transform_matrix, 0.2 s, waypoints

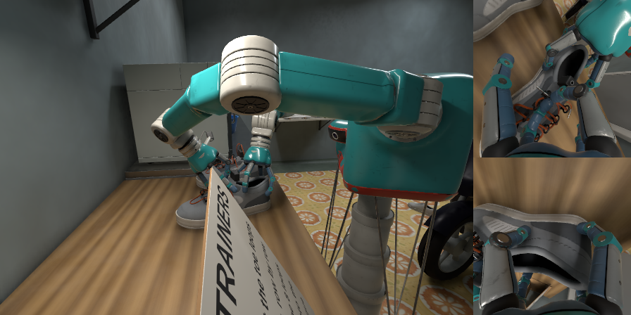R 373 196 62, 8 41 -91, -99 13 -2, 83, tips 0 -50 123, 55 0 123, 0 47 123, -56 0 123. L 442 240 102, -51 -36 -78, -58 -52 62, 0, tips 0 5 112, 76 0 122, 0 -7 112, -80 0 120. Base. Camera 207 803 364, 31 -90 -30, -95 -32 -3
right matrix: -0.109 -0.991 0.077 0.373 -0.901 0.131 0.412 0.196 -0.419 -0.024 -0.908 0.062; gripper: 0.083; thumb: 0.000 -0.050 0.123; index: 0.055 0.000 0.123; middle: 0.000 0.047 0.123; ring: -0.056 0.000 0.123
left matrix: 0.634 -0.582 -0.509 0.442 -0.771 -0.521 -0.365 0.240 -0.053 0.624 -0.780 0.102; gripper: 0.000; thumb: 0.000 0.005 0.112; index: 0.076 0.000 0.122; middle: 0.000 -0.007 0.112; ring: -0.080 0.000 0.120
base: 0.000 0.000 0.000

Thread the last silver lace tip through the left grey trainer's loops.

right matrix: -0.106 -0.992 0.075 0.373 -0.901 0.128 0.415 0.196 -0.421 -0.023 -0.907 0.061; gripper: 0.069; thumb: 0.001 -0.021 0.117; index: 0.006 0.001 0.110; middle: 0.010 0.001 0.107; ring: -0.020 0.002 0.119
left matrix: 0.642 -0.583 -0.497 0.442 -0.766 -0.519 -0.381 0.242 -0.036 0.625 -0.780 0.102; thumb: 0.000 0.007 0.108; index: 0.090 0.000 0.114; middle: 0.000 -0.005 0.107; ring: -0.093 0.000 0.110
base: 0.001 0.000 0.000
